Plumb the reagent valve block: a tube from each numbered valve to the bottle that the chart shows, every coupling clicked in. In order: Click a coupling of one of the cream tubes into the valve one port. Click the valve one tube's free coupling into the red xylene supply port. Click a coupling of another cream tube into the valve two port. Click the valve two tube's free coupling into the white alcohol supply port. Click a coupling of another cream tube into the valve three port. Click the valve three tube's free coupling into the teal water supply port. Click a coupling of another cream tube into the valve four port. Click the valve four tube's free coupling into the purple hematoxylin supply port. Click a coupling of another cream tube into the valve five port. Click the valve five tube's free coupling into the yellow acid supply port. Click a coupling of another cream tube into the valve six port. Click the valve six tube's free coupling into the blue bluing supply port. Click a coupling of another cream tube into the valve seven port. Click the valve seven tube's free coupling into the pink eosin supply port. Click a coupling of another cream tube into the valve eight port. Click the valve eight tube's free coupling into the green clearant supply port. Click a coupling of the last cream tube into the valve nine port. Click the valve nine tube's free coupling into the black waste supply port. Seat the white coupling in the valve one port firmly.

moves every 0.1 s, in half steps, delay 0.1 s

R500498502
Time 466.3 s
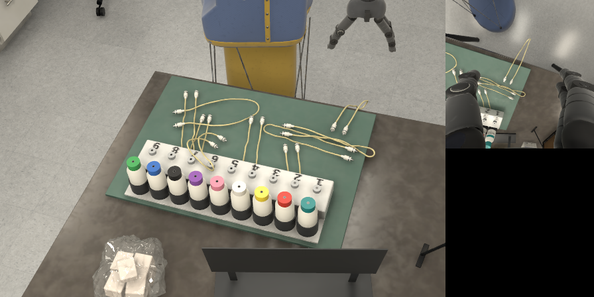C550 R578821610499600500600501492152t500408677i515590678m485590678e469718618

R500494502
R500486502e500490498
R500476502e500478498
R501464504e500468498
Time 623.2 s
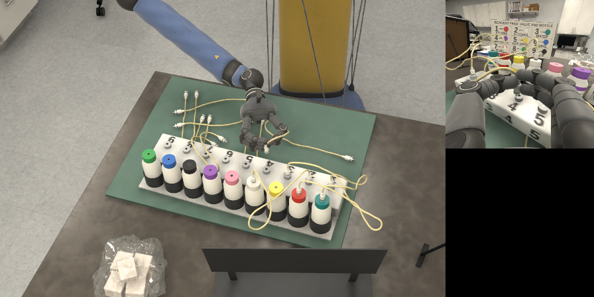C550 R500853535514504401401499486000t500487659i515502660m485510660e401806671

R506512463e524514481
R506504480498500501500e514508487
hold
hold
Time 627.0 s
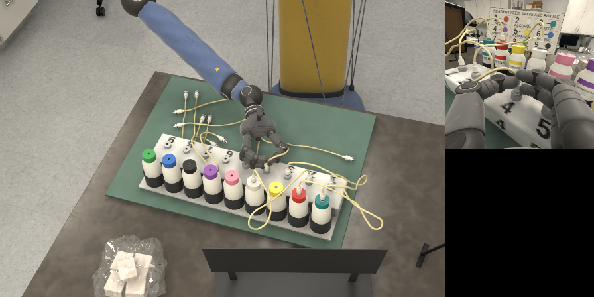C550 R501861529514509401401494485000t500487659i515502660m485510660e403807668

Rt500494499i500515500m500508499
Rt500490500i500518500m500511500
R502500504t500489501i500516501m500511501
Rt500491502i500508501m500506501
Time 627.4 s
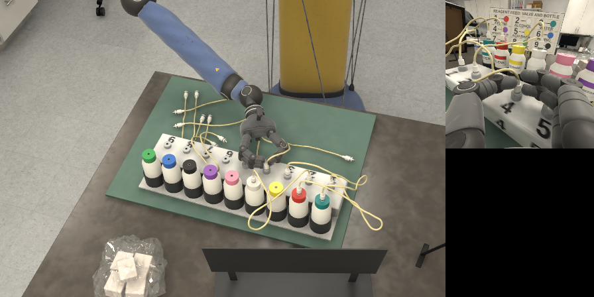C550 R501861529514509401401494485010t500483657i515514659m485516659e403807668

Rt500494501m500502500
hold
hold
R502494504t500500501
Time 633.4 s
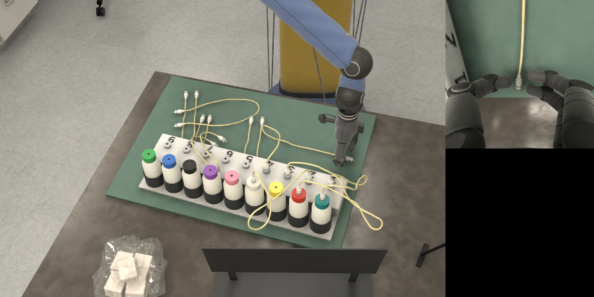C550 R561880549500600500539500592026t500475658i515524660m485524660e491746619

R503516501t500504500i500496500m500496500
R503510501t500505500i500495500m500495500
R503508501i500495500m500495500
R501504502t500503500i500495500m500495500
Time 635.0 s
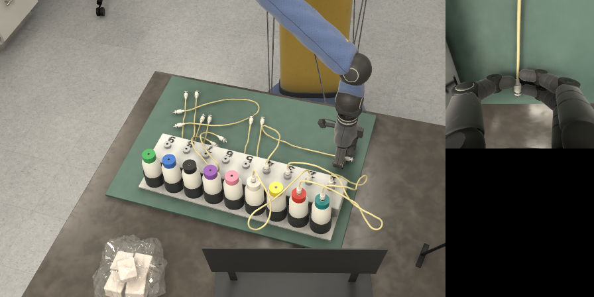C550 R561884549500600500539500592007t500481658i515507660m485514660e492748619

R501498502t500506498i500497498m500496498
R501492502t500510496i500495497m500493497
R501486502t500510495i500493496m500492496
R503476501t500508496i500494497m500493497
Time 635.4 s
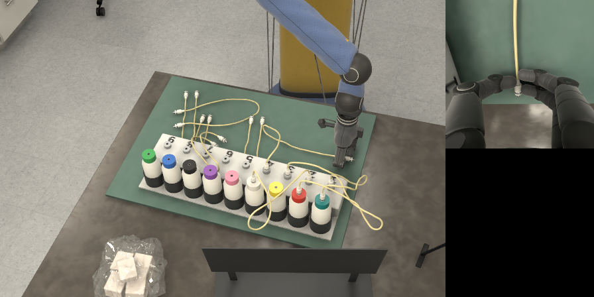C550 R561883549500600500539500592002t500484658i515506660m485513660e491748619

R503468501t500504498i500496498m500495498
R503460501i500497499m500496499
R502458504
R502472504
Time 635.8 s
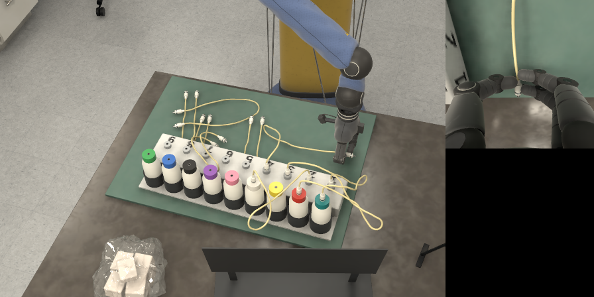C550 R561876549500600500539500592002t500484658i515506660m485513660e490743620

hold
hold
hold
hold
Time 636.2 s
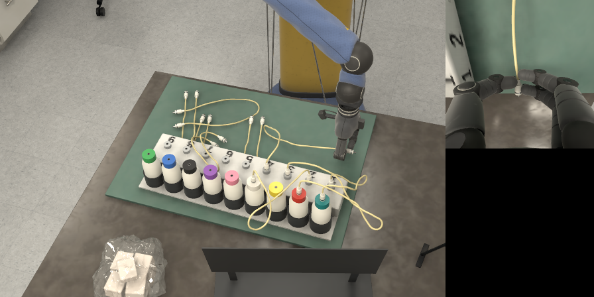C550 R561874549500600500539500592003t500484658i515506661m485513660e490742620

hold
hold
R501498502
hold
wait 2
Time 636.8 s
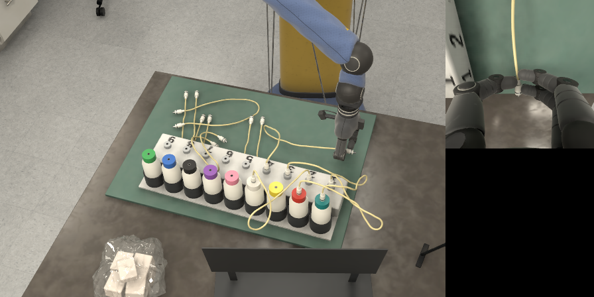C550 R561874549500600500539500592003t500484658i515506661m485513660e490742620

R502476504t500506497i500495496m500494497
R501454502i500494496e502476504
R498436501498498501500t500507497m500493497e502462506
R496426502496496502500e500452509
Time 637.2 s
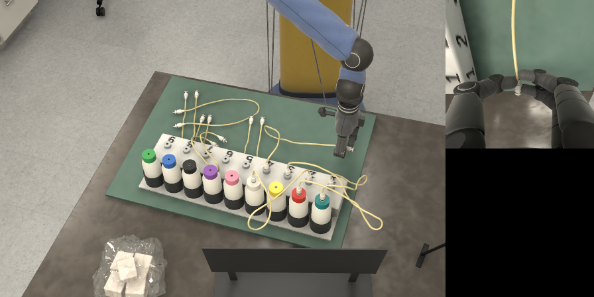C550 R561870549500600500539500592002t500485658i515506660m485513660e489739621

R487412499492486506500
R476410500484472509500
R469420498478464510500
R462436497474460511500
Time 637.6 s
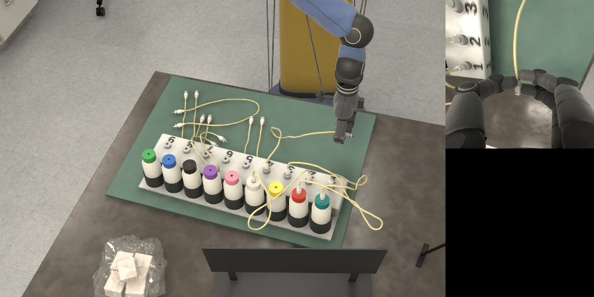C550 R556850548496599490524511597002t500485658i515506660m485513660e483719626

R457448497472458512500
R452456495472458510500t500508496i500493496m500492496
R447460493471460508500t500510495i500491495m500491496
R438464492468462507500t500511494i500490494m500490495e408480534
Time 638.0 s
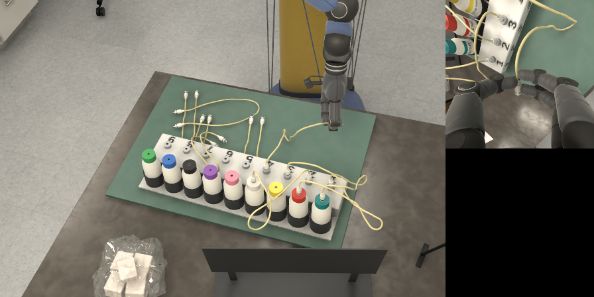C550 R547840546495595470495529595002t500485658i515506661m485513660e474709631

R431466491468462507500t500512493i500489493m500489494e389500535
R424472490467464510500t500513492i500488493m500487493e388504538
R417476486466466513500e397500543
R415480485465466515500e395510545
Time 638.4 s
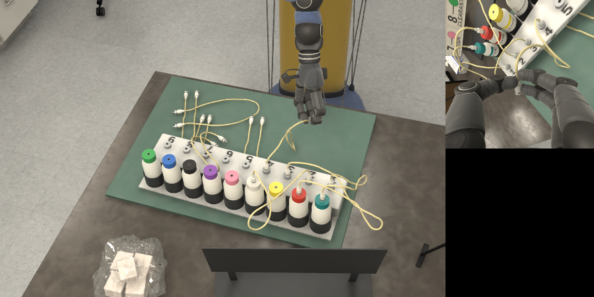C550 R532833543501585448466549580000t500486658i515505660m485512660e452706640

R413484486466470517500e382542545
R410486484465476520500e386554543
R409494481465480524500e391572541
R412498479464484529500e391596541
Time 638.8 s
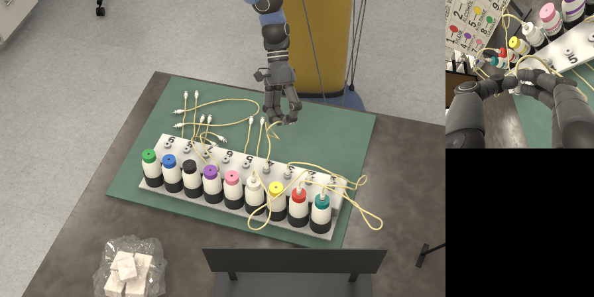C550 R509829538504568427440561552000t500486658i515504660m485512660e423714652

R415502480465488535500e405602537
R420502482467494539500e428594529
R431504482469500540500e451586517
R439508481473504542500e470578506
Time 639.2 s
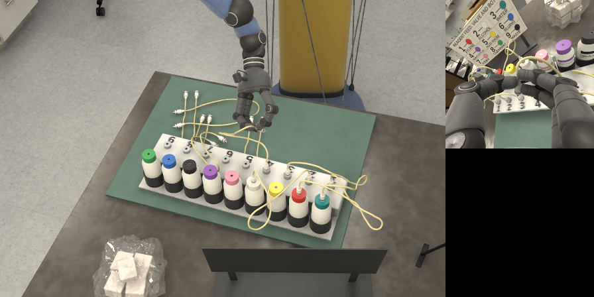C550 R492829533497551414423554535000t500486658i515504660m485512660e409729657

R444512483477508543500e498546490
R451512482479512542500e528514470
R456512480481518541500
R459514481483522540500
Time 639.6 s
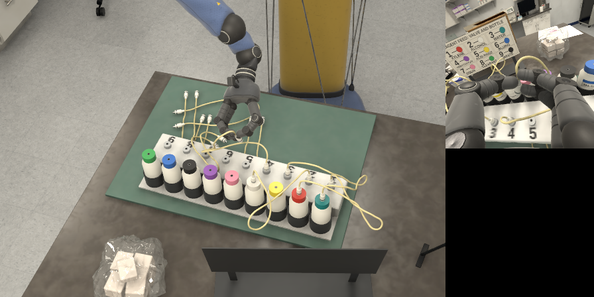C550 R478831529479532407411533531000t500486658i515504660m485512660e408739656

R460516478485524537500
R460516474488524532500
R458520468491520524500
R460522463493516518500
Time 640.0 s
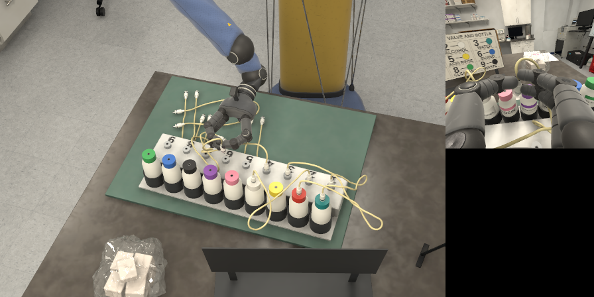C550 R468834524458513410411512543000t500486658i515504661m485512660e417746647

R469516463496510511500
R479510468
R491502480
hold
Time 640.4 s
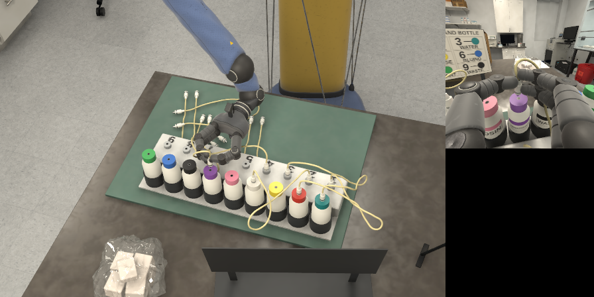C550 R460838515451507413413506550000t500486658i515504661m485512660e423750642

Rt500512493i500490493m500488494
Rt500509496i500492495m500491496
Rt500506497i500495496m500493497
hold
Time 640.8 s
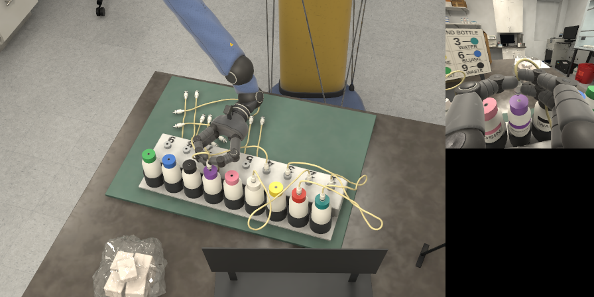C550 R459838515451507413413506550000t500486658i515505661m485512660e424750642

hold
R505498502
hold
R503496501
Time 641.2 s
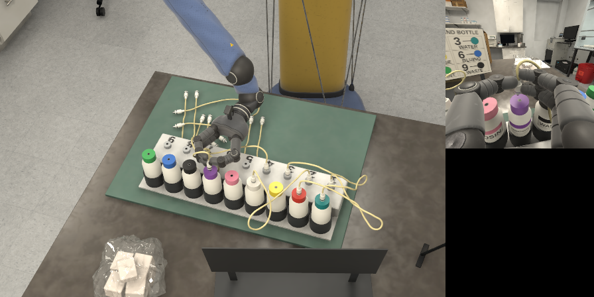C550 R460838515451507413413506550001t500485658i515506662m485512661e424750642

hold
hold
hold
hold
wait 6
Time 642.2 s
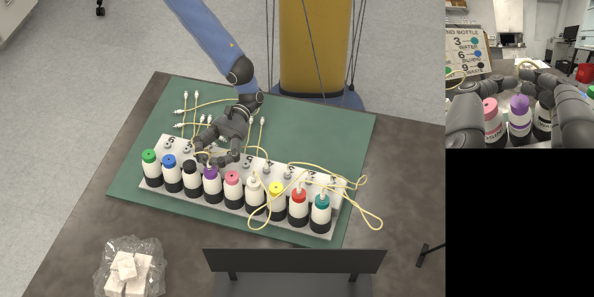C550 R459838514451507413413506550001t500485658i515506662m485512661e424750642

R505498507506500499500
R504498509514500498500
R502498510516500497500
R502500510516500497500e473532518
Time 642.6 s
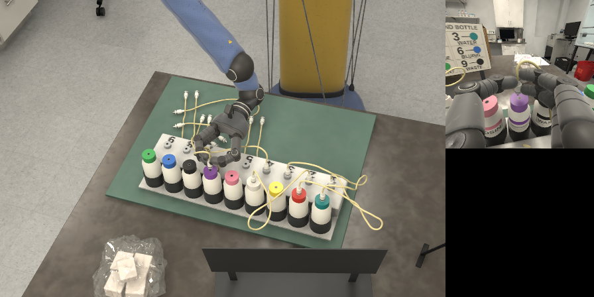C550 R460838515451513414414503550001t500485658i515506662m485512661e421752644

R502500506e485522511
R503504501
R503504497
R500508496
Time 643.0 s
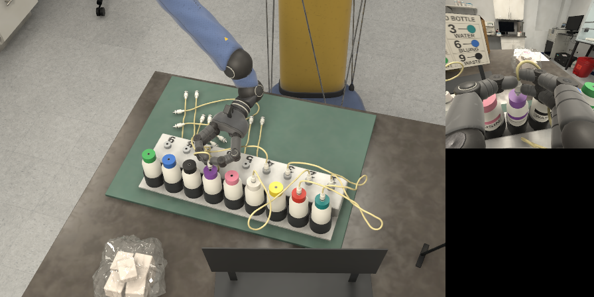C550 R460840516451519415414501550001t500485658i515506662m485512661e417757646

R499508498
R501510502t500508497i500492495
R501516502506500498500t500509496i500491494m500491496
R500522500509500496500t500510495i500490494
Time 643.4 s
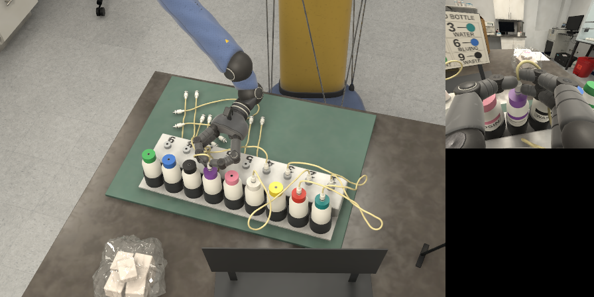C550 R460842515451519415414501550001t500485658i515506662m485512660e418757646

R500526500t500511494i500489493m500489495
R501526502t500513493i500488492m500488494
Rt500514493i500488492m500487494
hold
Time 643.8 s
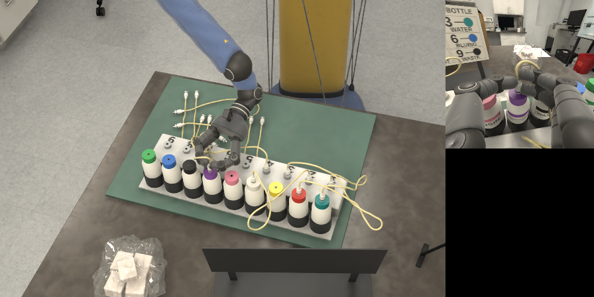C550 R459843515451523416414502551001t500486658i515505661m485512660e417759646

R502510504m500487493
R502500504497500503500
R502500504
hold
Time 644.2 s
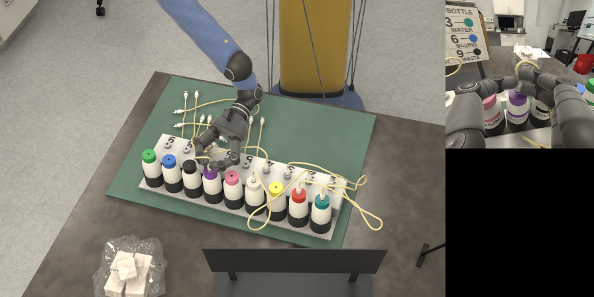C550 R459843515451522416414501550000t500486658i515505661m485512660e417759646

hold
R502498504t500512493i500491493m500489494
Rt500504497i500501496m500497497
Rt500495500i500512499m500506500
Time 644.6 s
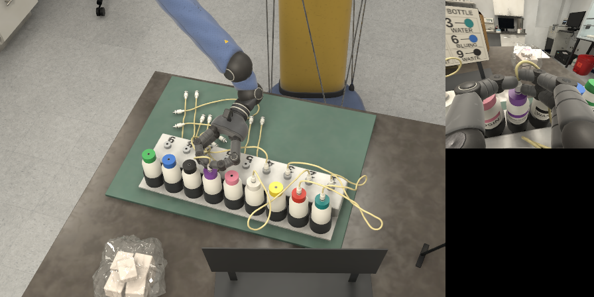C550 R459843515451521416414501550001t500486658i515506661m485512660e417759646

Rt500491501i500515499m500509500
Rt500491502i500514500m500510501
Rt500492502i500509500m500506500
Rt500498500i500506500m500502500
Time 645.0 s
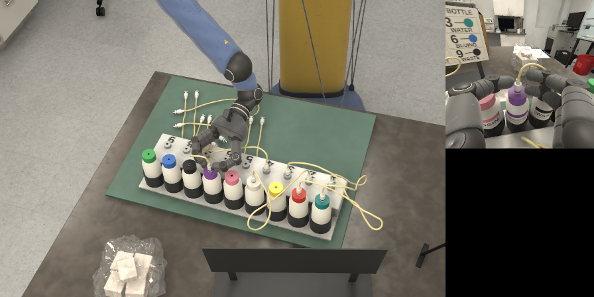C550 R459843515451521416414501551021t500477659i515520660m485521660e417759646

hold
R503496503t500502499i500501500
R503494503i500498500
Rt500501500
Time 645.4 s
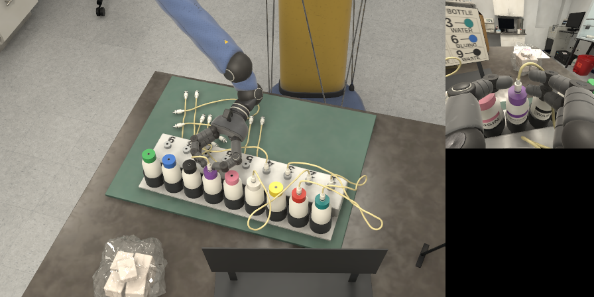C550 R459843515451521416414501550024t500477658i515524660m485522660e417759646

hold
hold
R512494519
R523492538
R530486554500500500500
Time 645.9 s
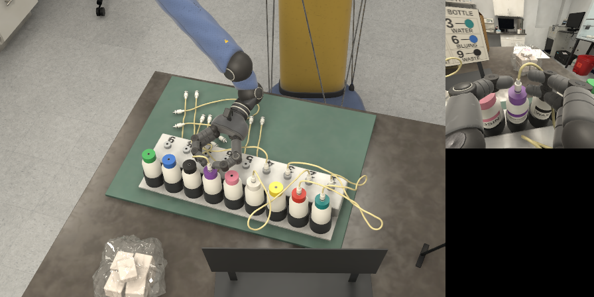C550 R460843517451521415414501550022t500477658i515522660m485522660e416759647

R535480565501498497500
R538474577503490492500
R534468583507482486500e444470551
R526468576513474479500e428442571
